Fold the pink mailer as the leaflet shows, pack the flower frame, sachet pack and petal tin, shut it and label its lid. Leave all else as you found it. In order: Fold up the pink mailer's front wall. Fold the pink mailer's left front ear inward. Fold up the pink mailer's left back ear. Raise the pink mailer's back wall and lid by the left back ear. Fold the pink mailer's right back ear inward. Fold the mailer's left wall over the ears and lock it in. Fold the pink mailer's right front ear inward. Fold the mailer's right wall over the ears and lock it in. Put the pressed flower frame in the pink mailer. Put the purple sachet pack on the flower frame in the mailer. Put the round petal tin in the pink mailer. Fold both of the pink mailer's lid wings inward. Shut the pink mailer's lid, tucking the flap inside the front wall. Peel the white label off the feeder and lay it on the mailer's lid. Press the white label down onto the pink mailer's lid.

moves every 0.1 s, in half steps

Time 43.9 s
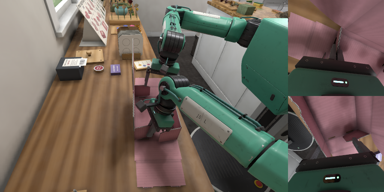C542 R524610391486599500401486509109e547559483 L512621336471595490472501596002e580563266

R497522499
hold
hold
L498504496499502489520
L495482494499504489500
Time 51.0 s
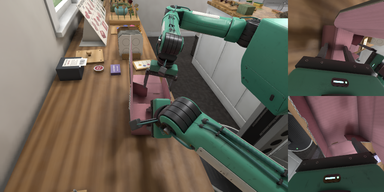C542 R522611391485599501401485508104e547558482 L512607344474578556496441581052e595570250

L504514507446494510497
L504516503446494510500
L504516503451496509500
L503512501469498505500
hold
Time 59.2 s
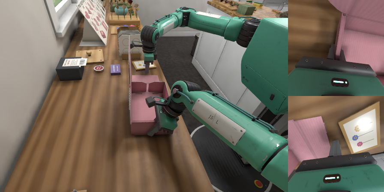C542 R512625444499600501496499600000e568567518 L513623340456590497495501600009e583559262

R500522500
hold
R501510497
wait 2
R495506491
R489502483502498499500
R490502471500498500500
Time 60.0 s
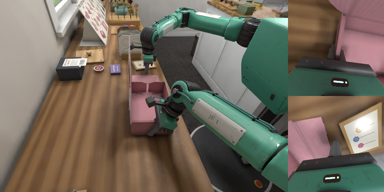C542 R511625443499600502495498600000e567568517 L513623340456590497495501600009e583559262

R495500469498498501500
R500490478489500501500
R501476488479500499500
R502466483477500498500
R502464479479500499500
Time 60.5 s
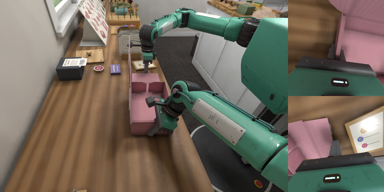C542 R511621440499600491495509600000e568568518 L513623340456590497495501600009e583559262

R502464474484498499500
R503466471487498500500
R503470467488500499500
R503476471491500500500
R501494506506500499500
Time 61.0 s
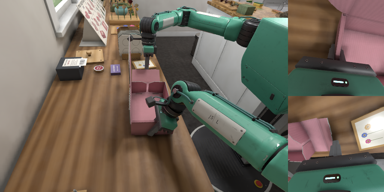C542 R511612435499598481495519598000e568567518 L513623340456590497495501600009e583559262

R499516541521500501500e501488502
R496534545523500502500
R498546530519500502500
R500548509513500500500
R500538491
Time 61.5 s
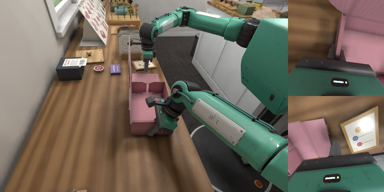C542 R511622443499600498495502600000e568567518 L513623340456590497495501600009e583559262

R500518478494500501500
R501498472482500500500
R502484474467500497500
R502474470453498497500
R501472459451500501500
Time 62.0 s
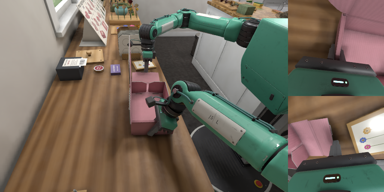C542 R511621438500597476495524597000e572570521 L513623340456590497495501600009e583559262

R500470448452500502500e521510519
R499472437455500501500e512512510
R497472441460502500520
R495466455462506506500
R491462464466508508540
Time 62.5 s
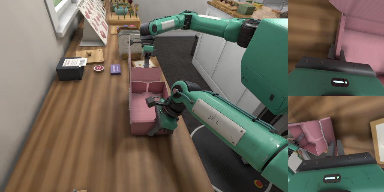C542 R511612426497581441495559581020e576574525 L513623340456590497495500600009e583559262

R490466463472508507500
R491470455479506507518
R493478447488506506500
R493484443495508507500
R491488435499510507500
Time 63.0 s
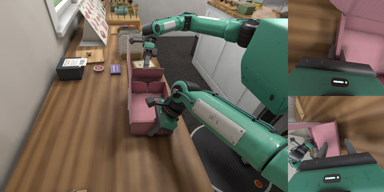C542 R508605414488569429495571570058e575576523 L513623340456590497495500600009e583559262

R491494426500510509500e465494466
R494504422e457494457
R498514427
R500512453
R500506482
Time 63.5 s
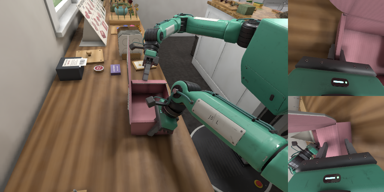C542 R507605396482568429495571570058e565575514 L513623340456590497495500600009e583559262

hold
hold
hold
R501508497522504507497
R502514495544508511494
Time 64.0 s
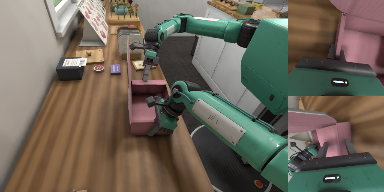C542 R507606396480572434495567574055e564574513 L513623340456590497495501600009e583559262

R504516494552508514500
R503516496550508515497
R501516497550506515500
R502518499551504516496e461456432
R501528502549504517500e465460432
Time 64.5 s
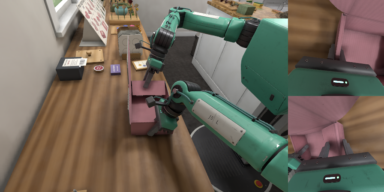C542 R508610395465590474494526596045e553562498 L513623340456590497495500600009e583559262

R499536503542504517495 Le501512497
R497542504530502514500
R496542506518500513490
R497534513509500509500
R499516516503500505487
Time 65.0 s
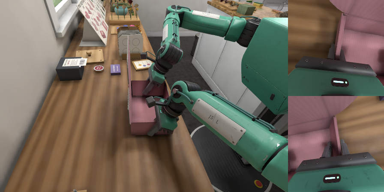C542 R508619396453588497495501600031e549560489 L513623340456590497495500600009e583558262

R499500516
R498492514501500502491
R497488513500502500490
R497488511
R496492509
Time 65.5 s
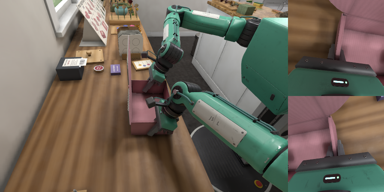C542 R508619398452588496495501600011e550560491 L513623340456590499495499600009e583559261

R496500509503500501500
R497512508501500502497
R497524508
R496532506500500500500
R496542506
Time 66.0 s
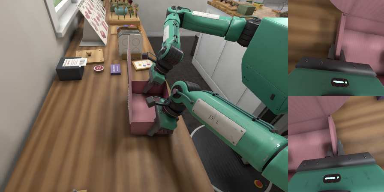C542 R508621398451587497495500600010e550561491 L513623340456590498495500600009e583559262

R496538506
hold
R496532506
hold
hold
R496528505 L497532499
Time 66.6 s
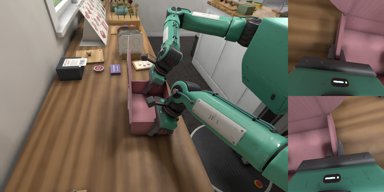C542 R508622399453588497495500600009e550562491 L513623340456590498495500600009e583559262

R495528503 L499532503
hold
R495528503501498502507 L499532503500500504507
R495530503 L499534503
R495532503 L499536503
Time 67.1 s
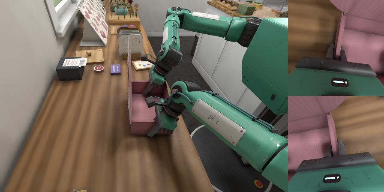C542 R508623398454589497495500600016e550562491 L513623341456590499496499600016e583559262

hold
R493532504500500504500
hold
hold
hold
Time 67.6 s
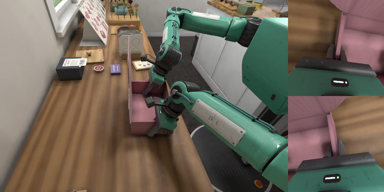C542 R508623398455589497495500600016e550562491 L513623341457590499496499600016e583559262

R498478505501500502514 L502482499496498505514
R507426510500500496540 L508430498496498497528
R523388515499498489540e512442519 L520388494498500492500e512440496
R538390530502496481540 L536386491499508485500
R522430570504492478539 L528428476500528482500
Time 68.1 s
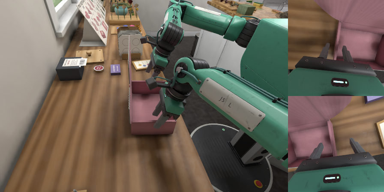C542 R512604403464593498493500600091e552553495 L517605340465594499498501600044e585549261

R501472607503486476500 L511472461501548484500
R491494626503484476500 L504490455502556486500
R492498628504482478500e555506577 L507488456502558486500
R493500627504482478500e551506564 L508488455500558487500
R493502627504484478500e550508558 L508488455501558488500
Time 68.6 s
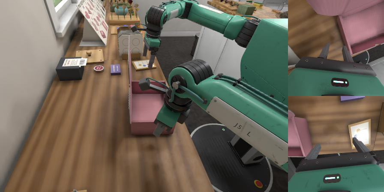C542 R511601438488599497477500597110e567554516 L520599327484598514552497586044e593551253

R491510626504488482500 L505492457504558494500
R490522620504492487500 L502496461506558499500
R493544596503494489500 L500498462512556505500e521516480
R496560567504494494500 L499500462514556511500
R499542534 L499500462515556512500
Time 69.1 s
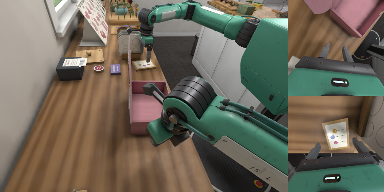C542 R509611464499600499469500595110e578559527 L519598316492595529589493546044e599555247

R500514509 L499500462515556512500
L498500465515556512500
R502500499 L499500467514552513500
L501500479508534507500
hold
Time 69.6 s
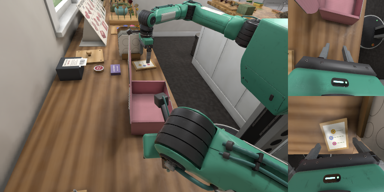C542 R509612465499600500469500595110e579560528 L519598309498591542600499506044e602562244

L501500502
hold
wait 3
R502498499
R504498498
hold
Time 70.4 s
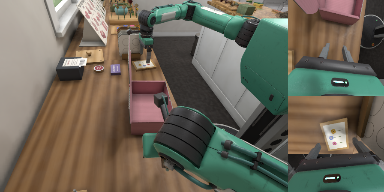C542 R509612464499600500469500595110e579559528 L518598309499591542600499506044e602562244

hold
R503498501
hold
R502504499e496492497
R497538499
R493570499
R494566501
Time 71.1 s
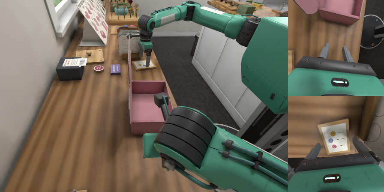C542 R508620464499600500469500595110e578561527 L519598309499591542600499506044e602561244

R498536501500500500478
R504512500 L503498501
hold
R502500499
R500492500
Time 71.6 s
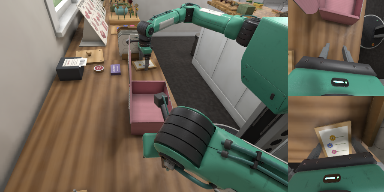C542 R508625465499600500469500595099e578563527 L519598309499591542600499506044e602561244

R500452500
R502414499
R504430500
hold
R502498499
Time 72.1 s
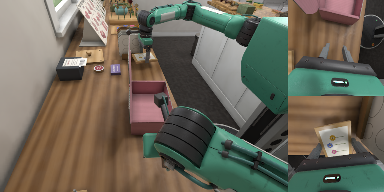C542 R508612465499600500469500595099e578559527 L519598309499591542600499506044e602561244

hold
R505494493500502500500
R522482455500506500500e484488486
R539468415500510500500e471482474
R548460397500512500500e460480462
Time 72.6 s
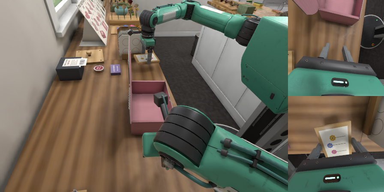C542 R512609455499600500474500596099e575557525 L518598309499591541600499506044e602561244

R548462392500514500500e454482454
R535466390500514500500e446482442
R523472387499512498500e442480431
R515476384497512499500
R509478383498514501500
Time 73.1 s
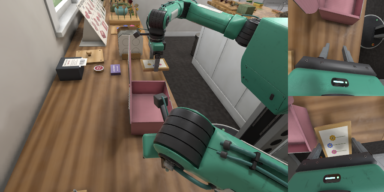C542 R520601424499600500486500599099e561552508 L518598309499591542600499506044e602562244

R498482382500512500500
R485490384500508500500
R476496384498506501500e451492392
R473500386498506501500e458490389
R480508387
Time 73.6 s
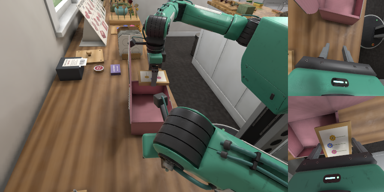C542 R515599392500600500495500600099e547549480 L518598309499591542600499506044e602561244

R488518394499502503500
R494514436
R499504480
hold
hold
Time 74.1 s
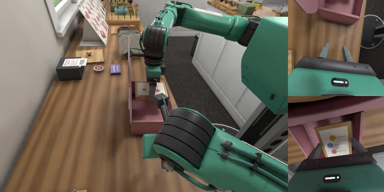C542 R513602377499600500496500600099e543550466 L519598309499591542600499506044e602561244

hold
hold
hold
hold
R501496506
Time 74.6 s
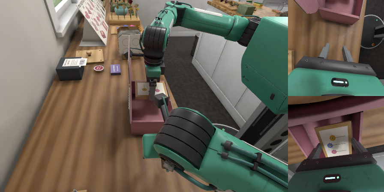C542 R513602377499600500496500600099e543550466 L518598309499591542600499506044e602561244

hold
hold
hold
R496534497500498500500
R493572495500496500500
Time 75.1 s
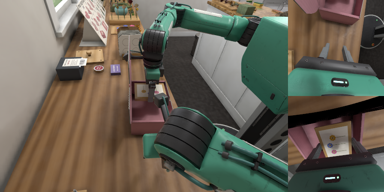C542 R512607377499600500495500600099e543552466 L519598309499591542600499506044e602561244

R495588498e495544489
R498580501e496540493
R503560501e498532496
R504538503498500501511e499520498
R502516504
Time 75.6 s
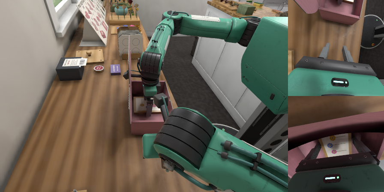C542 R512624377499600500494500600110e542561465 L519598309499591542600499506044e602561244

hold
R501498502
R503490501
R505446502
R506406504
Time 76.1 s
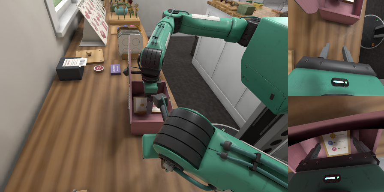C542 R512617377499600499494501600110e542559466 L518598309499591542600499506044e602561244

R506426504
R505474502
hold
hold
R501498502
hold
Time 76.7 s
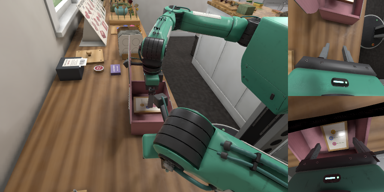C542 R512611377499600499494500600110e542555466 L518598309499591542600499506044e602561244

R506472512500496500470
R517428529500488500500e507462523
R527406553500472500500
R537414580500452500500
R540430596500440500500
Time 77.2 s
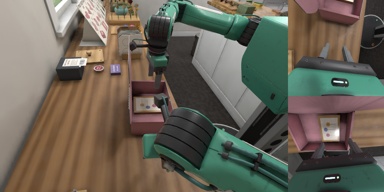C542 R518594387498600499473500596080e546547477 L519598309499591542600499506044e602561244

R539434602502436499500
R520444604502436499500e537490585
R486466608502436499500e538498577
R454490607502438499500
R430508595502442499500
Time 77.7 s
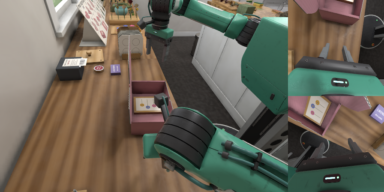C542 R520583413498600499427499568080e556546500 L519598309499591542600499506044e602561244

R413526581502446499500
R401540566501448502500
R393550559501450502500e491524491
R390552557501452502500e485518479
R390550557501452502500
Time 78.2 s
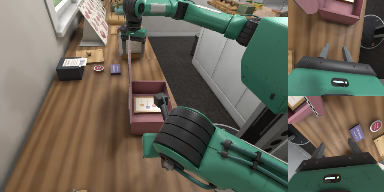C542 R491593434500600499402500520080e556552501 L518598309499591542600499506044e602561244

R391550556501452502500
R404560549502456504500
R427578537502466504500
R454568524502480504500
R481534507499492503500
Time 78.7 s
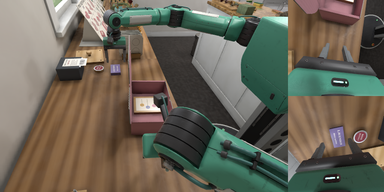C542 R468611447500600500401500485080e550561492 L518598309499591542600499506044e602561244

R497506499499498503500
hold
hold
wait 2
R503498501
hold
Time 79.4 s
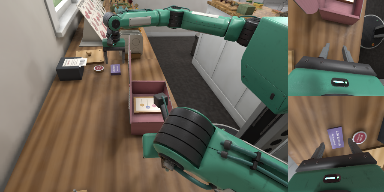C542 R468612446499600499401499485080e550561492 L518598309499591542600499506044e602561244

R504498498
hold
hold
hold
R500538504e495512494
R497574508500498500500
